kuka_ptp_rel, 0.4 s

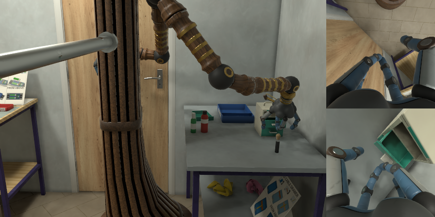R joints 30 35 -64 67 53 -73 27, 721 -59 893, 3 42 -91, 100 -8 0, 130, tips 0 -75 179, 6 1 178, 0 75 179, -6 0 178. L joints 74 36 91 115 -39 -109 -92, -284 538 1040, 0 0 -100, -5 -100 0, 150, tips 0 85 178, 8 0 181, 0 -85 179, -4 0 181. Torso joints 600. Base. Camera 44 -1639 1460, 4 96 -28, 100 -4 -1

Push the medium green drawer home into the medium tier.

R: PTP_REL {A1 -4.35, A2 0.70, A3 1.02, A4 -1.55, A5 -0.20, A6 1.40, A7 2.44}
R: GRIP(130.1)
L: GRIP(149.7)
